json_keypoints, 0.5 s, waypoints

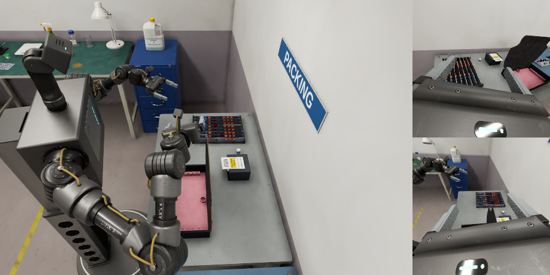R 474 -120 480, 30 89 -34, 94 -22 27, 110. L 474 353 289, 79 -59 -17, -61 -79 -4, 110. Base. Camera 367 -781 1086, 19 68 -71, 97 -25 2
{"right": {"points": [437.0, -226.5, 520.9, 412.7, -105.9, 461.8, 534.6, -134.0, 497.2]}, "left": {"points": [379.5, 423.6, 310.1, 434.3, 301.0, 286.4, 513.3, 404.1, 292.0]}, "base": [0.0, 0.0, 0.000]}

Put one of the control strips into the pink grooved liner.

{"right": {"points": [433.9, -229.9, 520.7, 409.8, -109.2, 461.7, 531.6, -137.4, 497.3]}, "left": {"points": [378.9, 421.6, 312.1, 433.9, 299.0, 288.3, 512.8, 402.2, 294.1]}, "base": [-47.4, 5.9, -0.253]}
